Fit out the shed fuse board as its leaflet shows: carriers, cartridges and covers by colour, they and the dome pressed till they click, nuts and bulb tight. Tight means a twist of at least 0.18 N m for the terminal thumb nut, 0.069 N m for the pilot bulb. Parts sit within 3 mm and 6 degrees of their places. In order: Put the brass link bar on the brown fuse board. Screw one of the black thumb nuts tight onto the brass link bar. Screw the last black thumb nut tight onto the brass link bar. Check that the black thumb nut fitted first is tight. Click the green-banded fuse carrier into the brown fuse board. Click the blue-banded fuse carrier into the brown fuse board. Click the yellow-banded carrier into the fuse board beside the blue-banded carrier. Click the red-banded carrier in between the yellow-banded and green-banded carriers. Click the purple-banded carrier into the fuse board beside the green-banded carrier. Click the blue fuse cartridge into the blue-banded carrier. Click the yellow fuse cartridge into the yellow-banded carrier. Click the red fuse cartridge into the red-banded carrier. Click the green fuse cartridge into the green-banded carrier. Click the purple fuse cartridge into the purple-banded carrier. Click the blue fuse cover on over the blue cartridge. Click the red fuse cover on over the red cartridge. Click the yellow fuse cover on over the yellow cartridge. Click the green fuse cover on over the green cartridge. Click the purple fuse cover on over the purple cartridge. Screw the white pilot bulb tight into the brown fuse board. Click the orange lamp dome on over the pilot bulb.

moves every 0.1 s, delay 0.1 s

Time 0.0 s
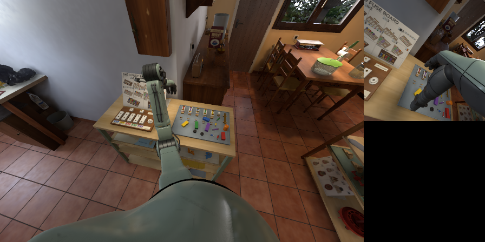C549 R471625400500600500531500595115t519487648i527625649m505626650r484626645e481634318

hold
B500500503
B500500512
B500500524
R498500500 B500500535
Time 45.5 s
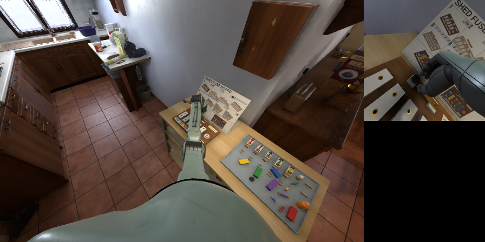C549 R532687431500600500552500586027t519533649i531579650m508579650r486548579e510639316

R465499509
R481499492t508508499
R512501477t502502500
R535499475
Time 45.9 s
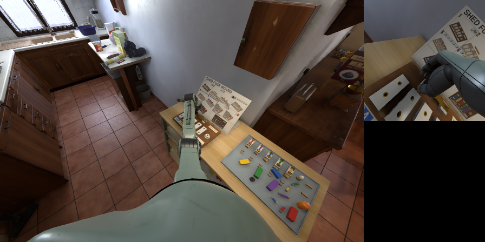C549 R522687431500600500551500586028t520533648i531579650m508581650r486548579e506637318

R535501489
R517501509
R487500523
R465500525
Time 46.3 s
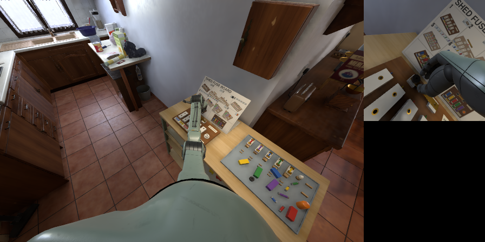C549 R530688432500600500552500586029t516531649i531579650m508579650r486548579e509637318

R466499509
R482499492t507507499
R512501477t501502499
R534499475
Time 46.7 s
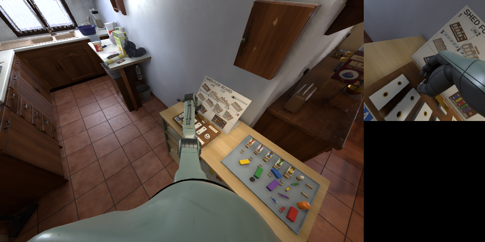C549 R524687430500600501551499586029t520533648i531579650m509584651r486548579e507639316

R535501489t499500500
R518501509
R487500523
R465500525
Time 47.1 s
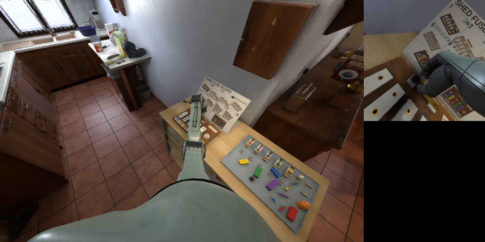C549 R530688432500600500552500586029t516531648i531579650m508579650r486548579e509637318

R466499509
R480498493501499500500t509507500
R503501487500496500500t502502500
R520500491500493500500
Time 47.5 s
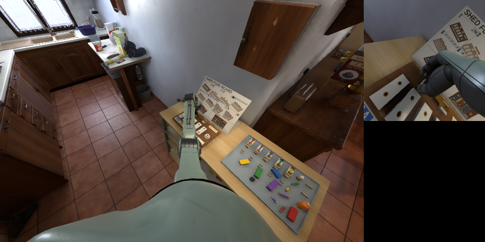C549 R523687431500600500549500587028t520533649i531579650m508581650r486548579e507638317

R519500495500495500500
hold
hold
hold
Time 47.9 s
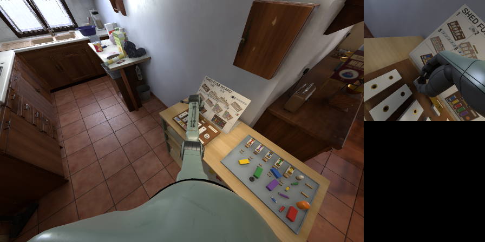C549 R527687430500600500545500589027t520533649i531579650m508579650r486548579e509639316

hold
hold
hold
R500500500
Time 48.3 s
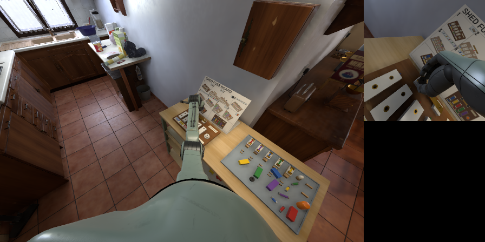C549 R527687430500600500545500589027t520533649i531579650m508579650r486548579e509639316

hold
hold
R501500500500486500500
R501500499500473500500
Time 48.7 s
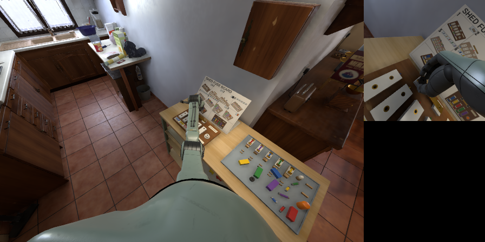C549 R527687430501600500537500593027t520533649i531579650m508579650r486548579e510639316

R501500499500470501500
R501500500500469501500
R501499501500469501500
R501499500500471501500
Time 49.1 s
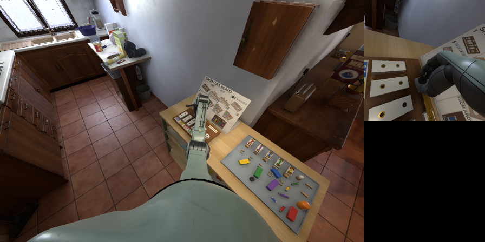C549 R527688430501600499492501600027t520533649i531579650m508579650r486548579e517637317

R501499500501482501500
hold
hold
R500499500500500500500
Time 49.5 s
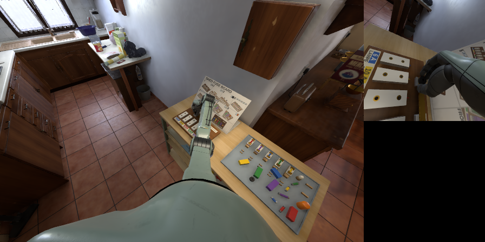C549 R527687430500600500476500597027t520533649i531579650m508579650r486548579e520635318

hold
hold
Rt500502500i500499500m500499500
Rt500505500i500496500m500495500
hold
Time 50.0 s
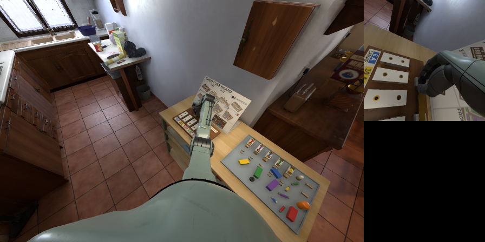C549 R527687430500600500476500597026t520534649i531579650m508579650r486548579e520634318

Rt500505500i500496500m500495500
Rt499500500i500501500m500495500
Rm500495500
Rt500507498i499497499m500498499
Rt502519495i499491498m500494497r500501497
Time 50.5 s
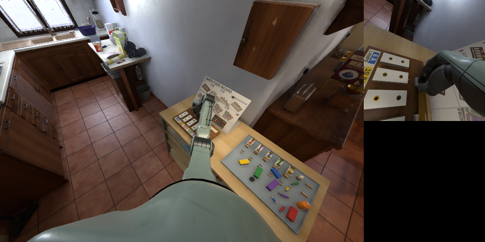C549 R527687430500600500476500597020t519536649i531577650m508573650r486548579e520634318

Rt502520494i499490498m499493496r500500496
Rt502516495i499493498m499494497
R499500500500502500500t502518494i498491497m499492496r500500497
R499500500500512500500t502521493i498490497m500491496r500500497
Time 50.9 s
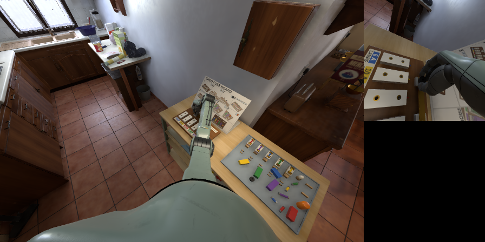C549 R527687430500600500477500597017t519538648i531576650m507573649r486548575e519635318

R499500500500523500500t503521493r500500497
R499500500500528500500t504523493i499489497m500490496r500501497
R499500501500529500500t506526491i498488496m499488495r500501497
R499500501500529499500t507529490i498487496m499486494r500501497
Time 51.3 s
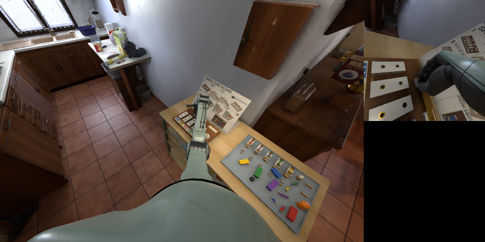C549 R527687430499600500510500600016t517539648i531574650m508573650r486549572e515639315

R499500500499529499500t508530489r500501497
R499500501499529500500
R499500501500530499500t509529489m499485493r500501498
R499500501500530499500
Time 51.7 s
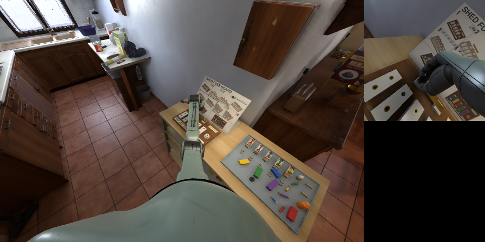C549 R527687430499600500556500583015t514539648i531573649m508574650r486550568e507638317

R499500501500527499500t512529489r500502499
R500500501500517499500
R500499501t516528489
hold
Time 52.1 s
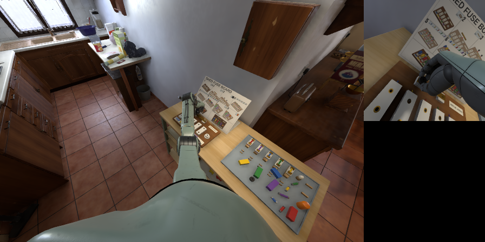C549 R527688430500600500575499566014t512540647i532573649m507573649r486552567e504634321

Rt517529489i497488495
Rt513522493i497491497m500489495
R500500501t504508498i499497499m500496498
Rt499500500i500500501m500501500
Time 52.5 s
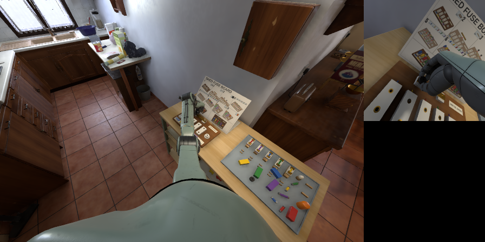C549 R527688430500600500575499566014t512540648i531573649m507573649r486552567e504634321

Rt500499500i500501500
Rm500501500
Rt501500500i500501500
Rt501498500i500503500m500503500
Rt504493500i500508500m500508500r500498503
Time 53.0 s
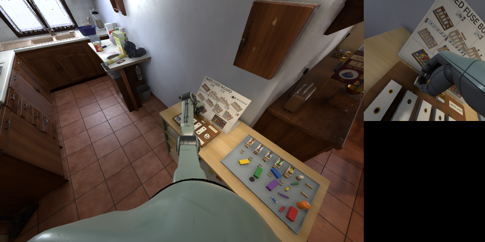C549 R527688430500600500575500566019t511537648i532575650m507575650r486552567e504634321

Rt507489500i499510500m501512500r500497507
Rt507491500i499507500m501508500r500497508
Rt504496500m501503500r500498508
Rt502500501m500499500r500499505
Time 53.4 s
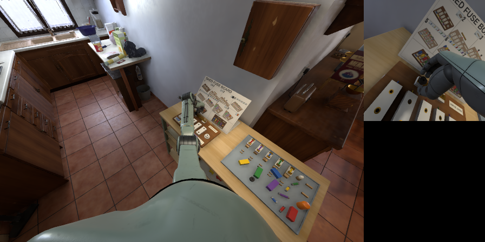C549 R527688430500600500575500566039t518527648i531584650m508586650r486549576e504634321

Rr500500504
hold
R500499500
R500493500
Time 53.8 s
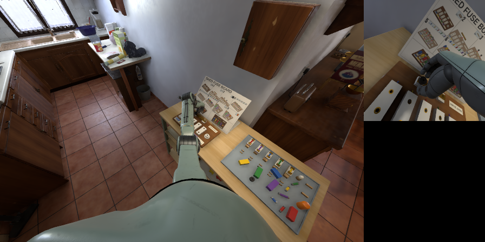C549 R527688430500600500575500566037t519528649i531584650m508584650r486549579e504634321

R501487499
R506481490500498500500
R512479479499496501500
R518486469500494501500
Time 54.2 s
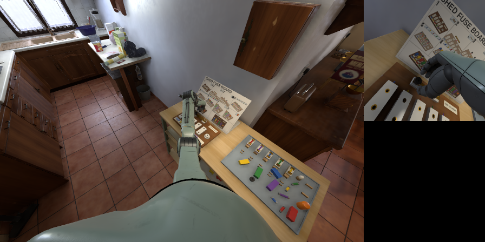C549 R529680426500600500573500568037t519528649i531584650m508584650r486549580e506638317

R523495463500492500500
R525501458499491500500
R527502456499491500500
R527503455499491500500
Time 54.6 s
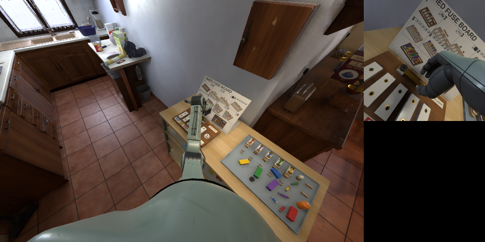C549 R540679408500600501564499577037t519528649i531584650m508584650r486549580e511651302

R527503454499491500500
R528503453499491500500
R528503454499491501500
R528503454499491501500
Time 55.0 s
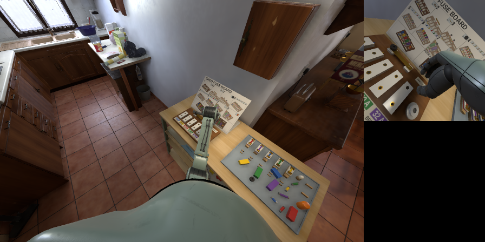C549 R552680388500600501553499585037t519528649i531584650m508584650r486549580e516660286

R528503454499491500500
R528503454499491500500
R527503454499491500500
R527503454499490500500
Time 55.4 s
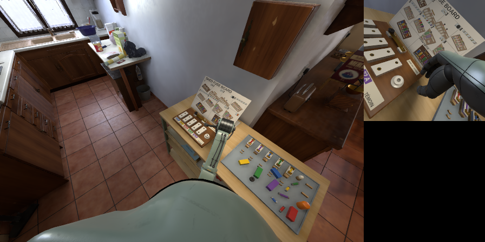C549 R564681368500600500540499592037t519528649i531584650m508584650r486549580e519665273

R528503455499490500500
R528503455499491500500
R527503454499491501500
R527502454499491501500
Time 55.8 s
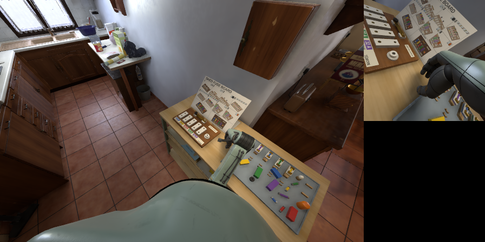C549 R576682348500600500526500597037t519528649i531584650m508584650r486549580e521667263

R528502455500491500500
R528503455499491500500
R527503454499491500500
R527502455499491500500
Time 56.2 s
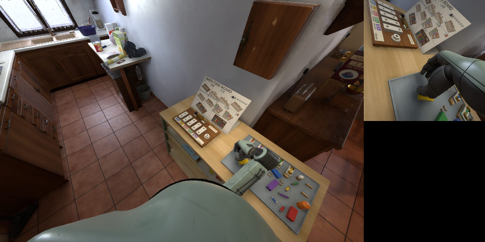C549 R588683328500600501512499599037t519528649i531584650m508584650r486549580e525667257

R528503455499491500500
R528503455499491500500
R527504455499491500500
R523508462498493501500
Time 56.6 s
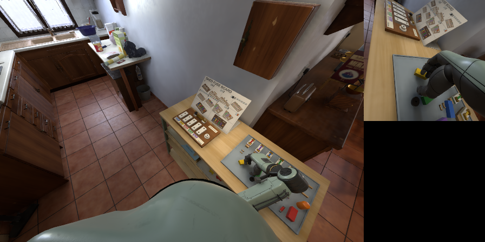C549 R600684308501600501498499600037t519528649i531584650m508584650r486549580e532666252

R516512474498495501500
R509510486499497500500
R503505495
hold
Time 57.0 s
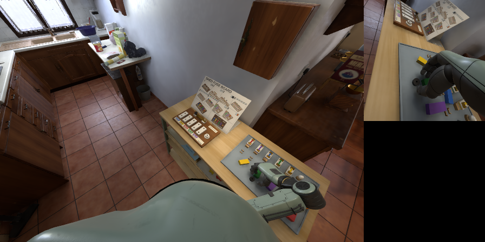C549 R604688300500600501493499600037t519528649i531584650m508584650r486549580e535665251

hold
hold
hold
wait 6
R495508501
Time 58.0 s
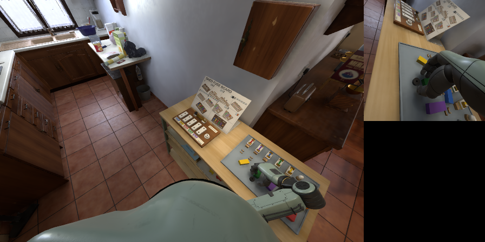C549 R604688301500600500493500600037t519528649i531584650m508584650r486549580e535665251

R491516501
R493518500
R498514500
R499508500
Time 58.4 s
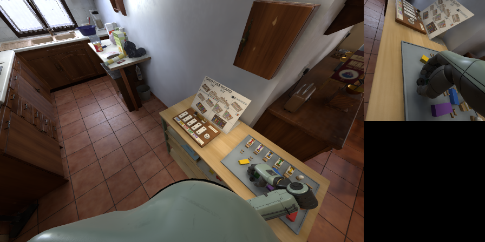C549 R602694301500600500493500600037t519528649i531584650m508584650r486549580e531667250

hold
R500500500
hold
Rt500502500i500499500m500499500
Rt500505500i500496500m500496500
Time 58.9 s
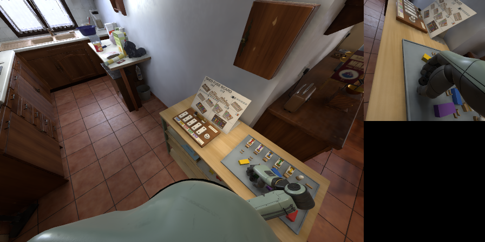C549 R602696301500600500493500600037t519528649i531584650m508584650r486549580e531667250

Rt500505500
Rt500505500i500496500m500496500
Rt500505500i500496500m500496500
Rt500504500i500496500m500496500
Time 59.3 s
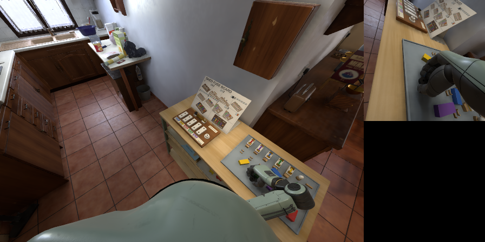C549 R602696301500600500493500600026t519534649i531579650m508579650r486549580e531667250

Rt500504500i500496500m500496500
Rt500505500i500496500m500496500
Rt500500499i500499500m500495500
Rt500503499m500499500
Rt501511497i499496499m500497498r500500498
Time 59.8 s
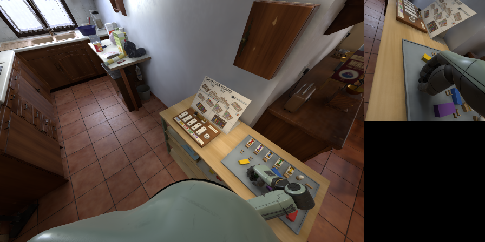C549 R602696301500600500493500600020t519536649i531576650m508575650r486549580e531667250

Rt501516496i499494498m500496497r500500496
Rt501512497i499495499
Rt501512497i499493498m500494498r500500496
Rr500500497
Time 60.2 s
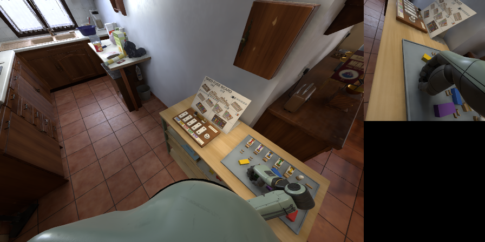C549 R602696301500600500493500600018t520539648i531576650m508576649r486549576e531667250

Rr500500497
Rt501512496r500501497
R500499500t501513496r500501497
R500495500i499493498r500501497
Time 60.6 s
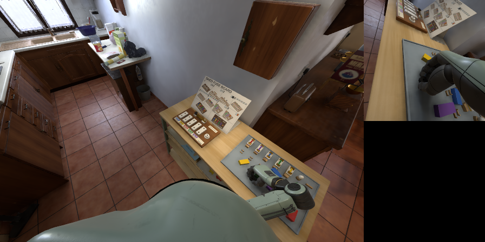C549 R602696301500600500493500600017t520539648i531576650m508575649r486549572e531667250

R500491500t501513496m500493497r500501497
R500486500t501514496r500501497
R499482502i499492498r500501498
R493481514500501500500r500501499
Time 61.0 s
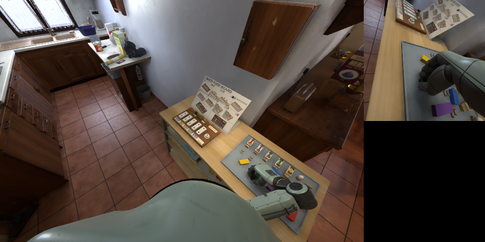C549 R602691301500600500493500600017t520539648i531576650m508575649r486551568e532666250

R485483528500502500500t501515495
R479489538500503500500
R477495543500504500500
R476497545500504500500t501516495i498491497m499492497
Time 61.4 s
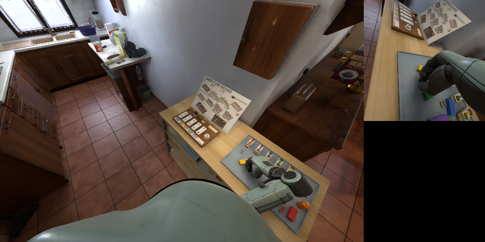C549 R595685314500600500497500600017t520540648i531576650m508575649r486551568e530667255

R476498545500504500500
R476498545501504500500
R476498545501504500500
R476497545501504500500
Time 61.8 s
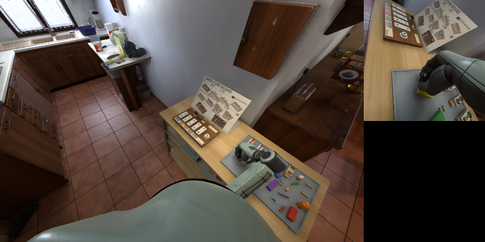C549 R584684334500600499503501600016t520540648i531575650m507575649r486551568e526666261

R476498545501504500500
R476498545501505500500
R476497545501505500500
R476497545501504500500
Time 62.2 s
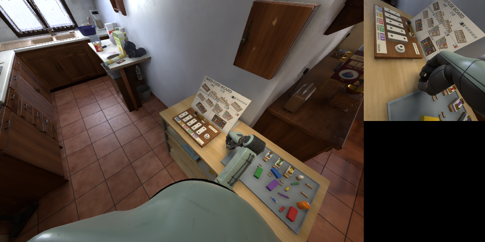C549 R573683354500600499510501599016t520540648i531575650m507575649r486551568e524665269

R476498545501504500500
R476498545501504500500
R476498545501504500500
R476497545501504500500
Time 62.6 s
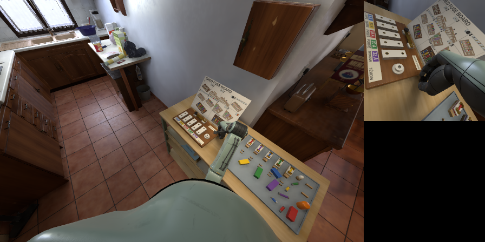C549 R564682371500600499515501599016t520540648i531575650m507575649r486551568e523663276

R476497545501504499500
R476498545501504499500
R476498545501504500500t500516495
R476498545501504500500
